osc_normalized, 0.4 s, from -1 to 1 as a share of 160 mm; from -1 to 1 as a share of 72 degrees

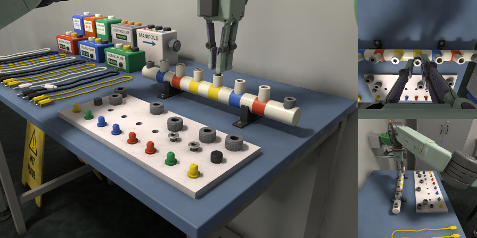R 780 -162 911, 0 0 -100, 3 -100 0, 18. Base. Camera 252 -593 1099, 62 66 -43, 72 -69 -2

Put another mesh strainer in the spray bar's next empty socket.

[0.001, -0.001, -0.062, 0.000, 0.000, 0.000, 0.75, 0.000, 0.000, 0.000]
